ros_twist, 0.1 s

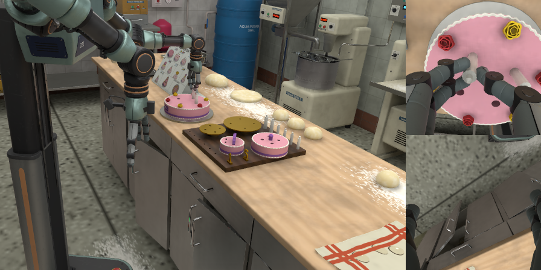R 359 -359 267, 0 0 -100, 0 100 0, 126, tips 0 -75 146, 12 74 147, -12 74 147. L 441 639 131, -1 7 -100, 52 -85 -6, 4, tips 0 10 145, 12 -12 147, -12 -10 146. Base. Camera 557 -1257 727, -3 91 -41, 100 6 6

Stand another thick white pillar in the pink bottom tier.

right_twist: {linear: {x: -0.001, y: -0.005, z: -0.001}, angular: {x: 0.00, y: 0.00, z: 0.00}}
right_gripper: {position: 0.126}
right_thumb: {thumb_x: 0.000, thumb_y: 0.000, thumb_z: 0.000}
right_index: {index_x: 0.000, index_y: 0.000, index_z: 0.000}
right_middle: {middle_x: 0.000, middle_y: 0.000, middle_z: 0.000}
left_twist: {linear: {x: 0.001, y: 0.001, z: -0.040}, angular: {x: 0.00, y: 0.00, z: 0.00}}
left_gripper: {position: 0.000}
left_thumb: {thumb_x: 0.000, thumb_y: -0.001, thumb_z: 0.010}
left_index: {index_x: 0.000, index_y: 0.000, index_z: 0.000}
left_middle: {middle_x: 0.000, middle_y: 0.000, middle_z: 0.000}
cmd_vel: {linear: {x: 0.000, y: 0.000}, angular: {z: 0.00}}
